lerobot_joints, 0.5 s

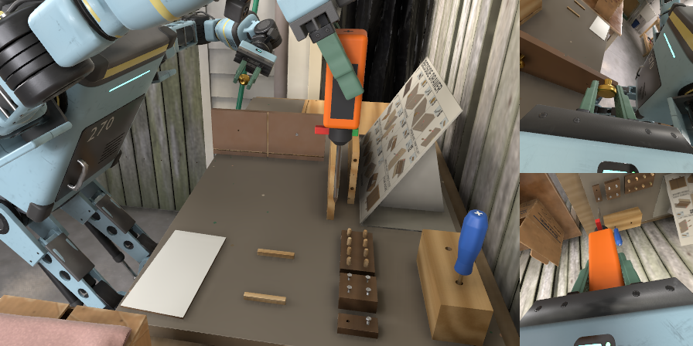R joints 150 36 -86 53 90 -91 13, 688 -350 412, 50 6 -86, -9 100 1, 42. L joints 134 94 -99 122 151 -72 129, 349 282 213, -10 -89 -45, -91 -10 40, 29. Torso joints 341. Base. Camera 725 -858 551, -25 85 -46, 96 28 0
{"right_j1.pos": 150.4, "right_j2.pos": 35.9, "right_j3.pos": -86.1, "right_j4.pos": 52.9, "right_j5.pos": 90.3, "right_j6.pos": -90.9, "right_j7.pos": 12.8, "right_grip.pos": 38, "left_j1.pos": 133.8, "left_j2.pos": 93.6, "left_j3.pos": -99.1, "left_j4.pos": 121.8, "left_j5.pos": 151.5, "left_j6.pos": -72.0, "left_j7.pos": 129.5, "left_grip.pos": 27, "t1.pos": 341.4, "forward.pos": 0.0, "left.pos": 0.0, "turn_left.pos": 0.0}

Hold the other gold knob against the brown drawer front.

{"right_j1.pos": 140.5, "right_j2.pos": 36.3, "right_j3.pos": -88.8, "right_j4.pos": 55.1, "right_j5.pos": 88.4, "right_j6.pos": -79.9, "right_j7.pos": 14.0, "right_grip.pos": 29, "left_j1.pos": 124.9, "left_j2.pos": 92.1, "left_j3.pos": -107.2, "left_j4.pos": 119.9, "left_j5.pos": 148.5, "left_j6.pos": -64.9, "left_j7.pos": 115.3, "left_grip.pos": 0, "t1.pos": 341.3, "forward.pos": 0.1, "left.pos": -0.1, "turn_left.pos": 0.0}
